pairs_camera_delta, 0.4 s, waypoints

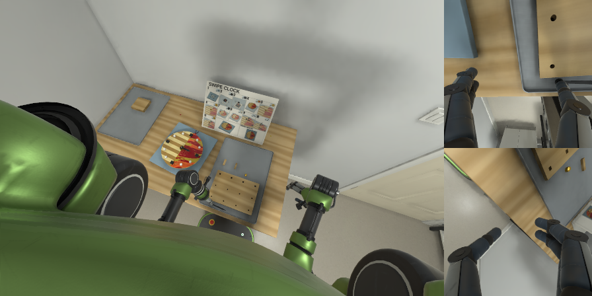R 358 227 839, -25 11 96, -52 -85 -4, 56, tips 0 -37 145, 12 36 147, -12 36 147. L -116 251 899, -13 37 92, 82 56 -11, 126, tips 0 75 145, 12 -74 147, -12 -74 147. Base. Camera 1803, 0 -46 -89

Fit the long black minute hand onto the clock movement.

R: position x=+0 y=+0 z=+0 rotation rx=+0.5 ry=-0.4 rz=+0.1 grip=-1 thumb thumb_x=+0 thumb_y=+0 thumb_z=+0 index index_x=+0 index_y=+0 index_z=+0 | L: position x=-37 y=-13 z=+8 rotation rx=+0.8 ry=-0.5 rz=+0.2 thumb thumb_x=+0 thumb_y=-1 thumb_z=+1 index index_x=+0 index_y=+0 index_z=+0 middle middle_x=+0 middle_y=+0 middle_z=+0 | base forward=+0 left=-1 turn_left=+0.0
